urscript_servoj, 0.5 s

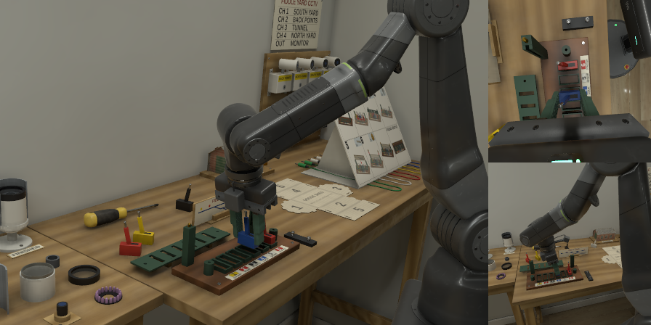R joints -34 29 94 -10 66 142, 456 141 54, -5 -23 -97, -97 23 0, 39. Torso joints 376. Base. Camera 104 1080 486, 36 -89 -28, -92 -39 8
servoj([-0.5850, 0.5147, 1.6493, -0.1820, 1.1573, 2.4726])
rq_move(165)
set_torso([0.376])
set_base([0.000, 0.000, 0.0000])

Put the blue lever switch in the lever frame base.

servoj([-0.5845, 0.5278, 1.6552, -0.1835, 1.1386, 2.4756])
rq_move(254)
